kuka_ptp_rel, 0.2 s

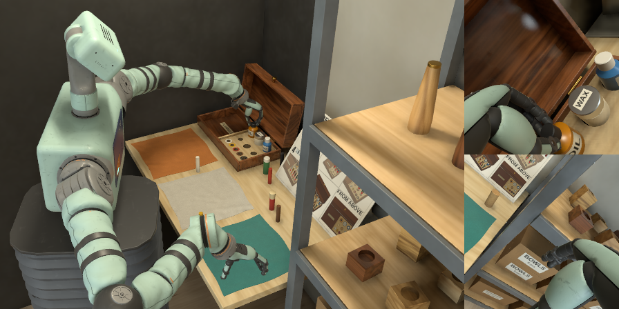R joints 34 81 -44 135 64 -73 81, 400 -258 202, 0 0 -100, 99 17 0, 81, tips 13 -10 103, 18 89 104, 3 90 105. L joints 33 69 -39 52 102 -41 0, 512 604 91, -1 -4 -100, -98 -19 1, 13, tips 13 -24 105, 18 -51 105, 3 -48 105. Torso joints 296. Base. Camera 313 -1149 1218, 5 81 -59, 100 -6 0

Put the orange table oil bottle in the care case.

L: PTP_REL {A1 0.14, A2 -0.42, A3 0.08, A4 -0.65, A5 0.10, A6 0.00, A7 -0.54}
L: GRIP(0.0)
